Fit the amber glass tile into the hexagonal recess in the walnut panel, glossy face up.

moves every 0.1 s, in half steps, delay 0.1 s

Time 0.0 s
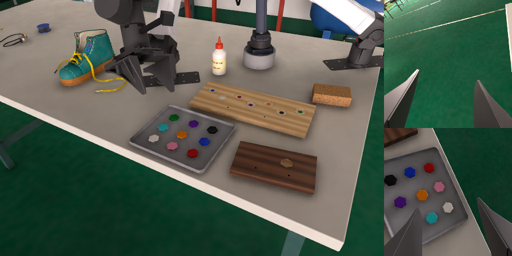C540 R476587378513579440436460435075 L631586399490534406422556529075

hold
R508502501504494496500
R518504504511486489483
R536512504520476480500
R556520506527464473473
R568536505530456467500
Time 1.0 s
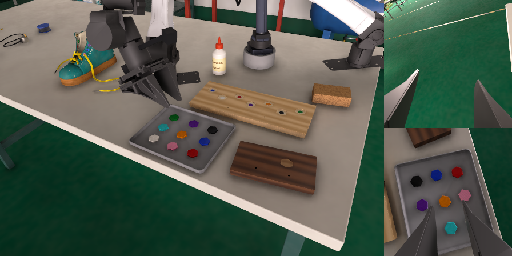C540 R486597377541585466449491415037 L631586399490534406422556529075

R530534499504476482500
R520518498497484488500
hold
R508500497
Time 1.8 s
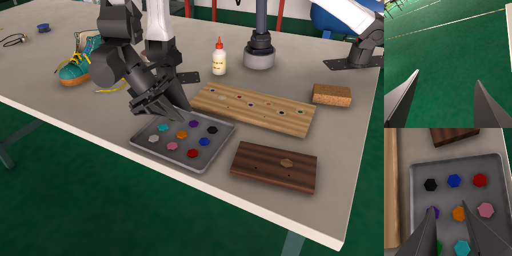C540 R490604377553582476459500409037 L631586399490534406422556529075

R475540487503490525500
R473558491505488529500
R476564495503490525500
R478558496
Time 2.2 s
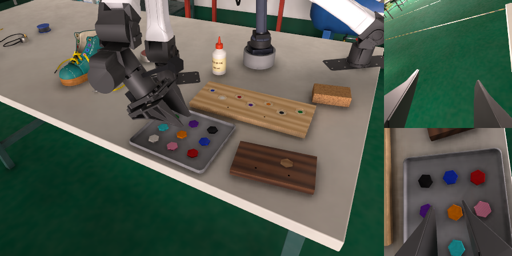C540 R488610376546587481463500407037 L631586399490534406422556529075

R483546494
R487534493
R491522491
hold
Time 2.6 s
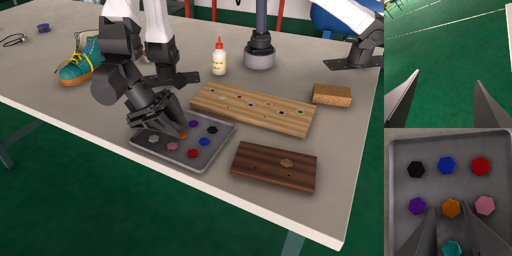C540 R487615376544588483464499407037 L631586399490534406422556529075

hold
hold
R494506495497500506478
hold
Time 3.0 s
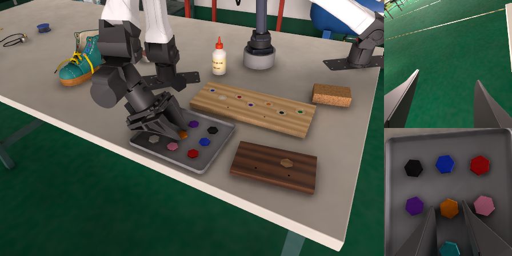C540 R487616376544588482465499406023 L631586399490534406422556529075

hold
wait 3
R492508497497500506490
hold
R492504497
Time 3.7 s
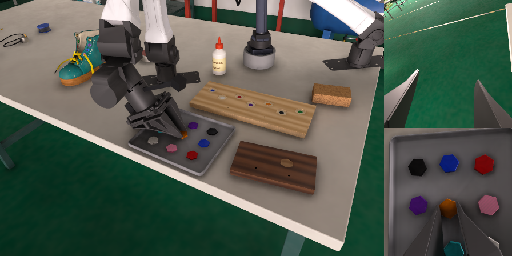C540 R487616376544588482465498406022 L631586399490534406422556529075

R492494501501500506500
R496480504
R502462502504502504500
R512452501506504503500
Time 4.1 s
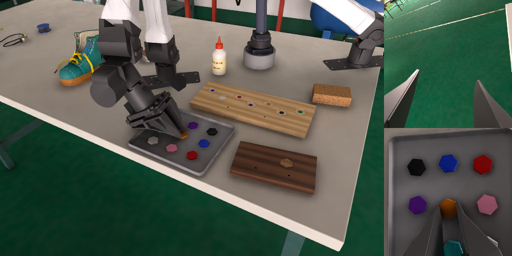C540 R486614375543588480465496407022 L631586399490534406422556529075

R516458502
R516470504
R509486507
hold
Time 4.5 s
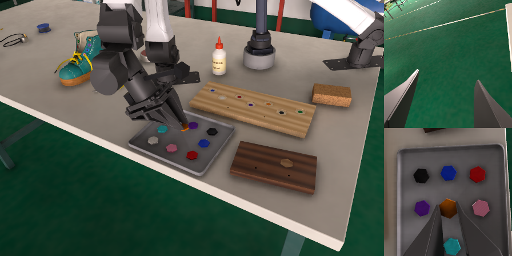C540 R489608375543588480465496406022 L631586399490534406422556529075

hold
hold
R521492490502496498500
R545482479499488494500
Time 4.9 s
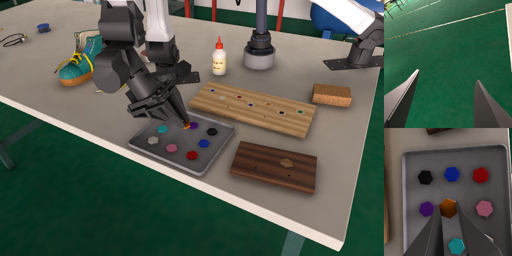C540 R489607375543589482464499407022 L631586399490534406422556529075

R573472456491478491500
R594468436481472488500
R609468423479468488500
R616474418479468490500
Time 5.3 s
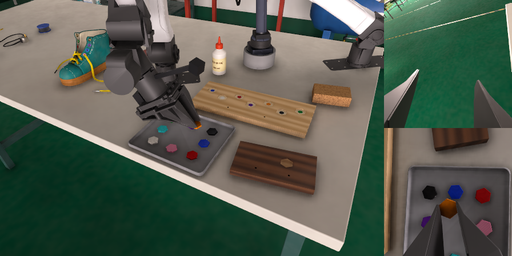C540 R501604369548586485478495403022 L631586399490534406422556529075

R613484422490468499500
R609496427503470508500
R608508433514468520500
R603518445523466529500
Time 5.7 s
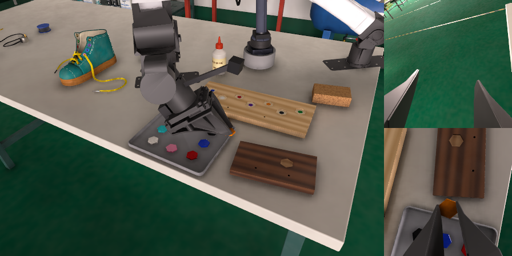C540 R517601357551585488494489401022 L631586399490534406422556529075

R589528463527468533500
R568534483527470531500
R540534502523476525500
R519530512518482518500
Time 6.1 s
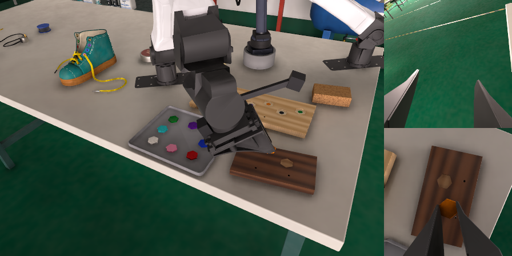C540 R533603347542591501511496401022 L631586399490534406422556529075

R504522517
hold
hold
hold
